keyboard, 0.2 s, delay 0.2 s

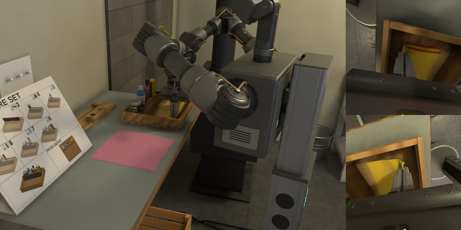R 74 591 1544, 0 100 1, 96 1 -28, 3. L 22 593 1360, -1 100 -1, -96 0 28, 2. Base. Camera 638, 1 40 92, 100 -3 0

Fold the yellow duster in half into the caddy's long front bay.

R> d1 f1 z2 L> d1 x2
